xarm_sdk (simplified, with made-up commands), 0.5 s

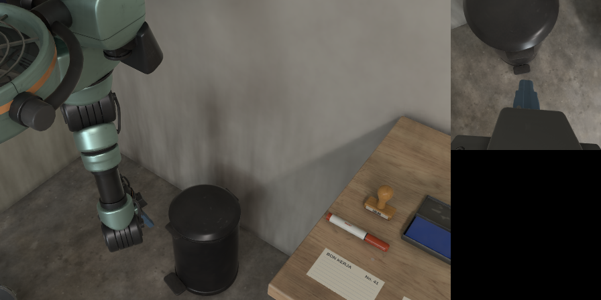R -18 186 460, 20 31 -93, 84 -54 0, 0. Camera 696 -488 1720, -39 60 -70, 84 55 1
arm.set_servo_cartesian([-18.4, 185.8, 460.4, 179.8, -21.9, 57.7])
arm.set_gripper_position(0)

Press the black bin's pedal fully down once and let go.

arm.set_servo_cartesian([-18.6, 186.0, 412.6, 179.8, -21.8, 57.7])
